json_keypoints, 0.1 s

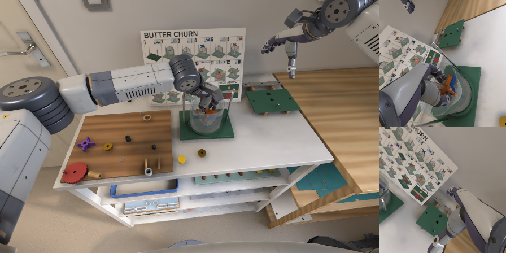R 602 -348 232, 0 0 -100, 99 12 0, 96, tips 15 -33 110, 21 126 111, 4 126 112, -12 126 109, -30 122 88. L 560 -122 90, 0 0 -100, -65 76 0, 40, tips 15 -19 125, 24 -74 126, 6 -73 126, -10 -40 66, -22 -39 59. Base. Head -6 51. Camera 126 -8 531, 63 -7 -77, -11 -99 0
{"right": {"points": [602.4, -347.5, 352.2, 544.9, -354.8, 232.2, 660.0, -340.5, 232.2], "thumb": [15.0, -32.7, 110.2], "index": [21.1, 125.5, 111.0], "middle": [4.0, 126.1, 112.2], "ring": [-12.4, 126.0, 108.6], "little": [-29.5, 121.6, 87.6]}, "left": {"points": [559.8, -122.3, 209.5, 540.2, -98.9, 89.6, 579.2, -144.7, 89.4], "thumb": [15.2, -18.7, 124.9], "index": [23.9, -74.3, 125.6], "middle": [6.3, -73.1, 125.5], "ring": [-9.6, -40.3, 66.0], "little": [-21.6, -39.3, 59.3]}, "base": [0.0, 0.0, 0.000], "head": [-0.108, 0.882]}

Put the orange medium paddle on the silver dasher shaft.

{"right": {"points": [602.4, -347.6, 352.0, 544.9, -354.8, 232.0, 660.0, -340.2, 232.0], "index": [21.3, 125.7, 110.6], "middle": [4.1, 126.7, 111.6], "ring": [-12.4, 126.1, 108.6], "little": [-29.2, 122.0, 87.5]}, "left": {"points": [560.7, -123.5, 218.5, 540.9, -99.7, 98.7, 580.3, -146.1, 98.4], "thumb": [15.3, -18.6, 124.9], "index": [23.9, -74.2, 125.6], "middle": [6.3, -75.3, 125.5], "ring": [-9.6, -40.3, 66.1], "little": [-21.3, -39.3, 58.7]}}
